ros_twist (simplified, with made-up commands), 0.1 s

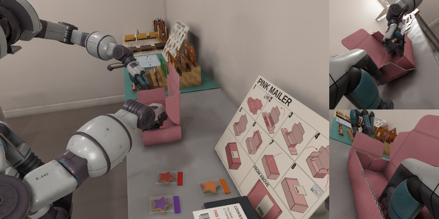R 583 -71 18, 13 32 -94, 55 76 34, 0, tips 29 54 100, 26 60 154, 8 54 93. L 562 191 76, 32 -28 -91, -30 88 -38, 24, tips 22 -27 153, 22 -88 155, 9 -54 92. Base. Camera 518 -1003 571, 10 89 -45, 99 -15 -9

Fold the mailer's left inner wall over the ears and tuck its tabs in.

right_twist: {linear: {x: 0.000, y: 0.000, z: 0.000}, angular: {x: 0.00, y: 0.00, z: 0.00}}
right_gripper: {position: 0.000}
right_thumb: {thumb_x: 0.000, thumb_y: 0.000, thumb_z: 0.000}
right_index: {index_x: 0.000, index_y: 0.000, index_z: 0.000}
right_middle: {middle_x: 0.000, middle_y: 0.000, middle_z: 0.000}
left_twist: {linear: {x: 0.005, y: -0.082, z: 0.026}, angular: {x: 0.00, y: 0.00, z: 0.00}}
left_gripper: {position: 0.026}
left_thumb: {thumb_x: 0.000, thumb_y: 0.000, thumb_z: 0.000}
left_index: {index_x: 0.004, index_y: -0.021, index_z: -0.003}
left_middle: {middle_x: 0.000, middle_y: 0.000, middle_z: 0.000}
cmd_vel: {linear: {x: 0.000, y: 0.000}, angular: {z: 0.00}}
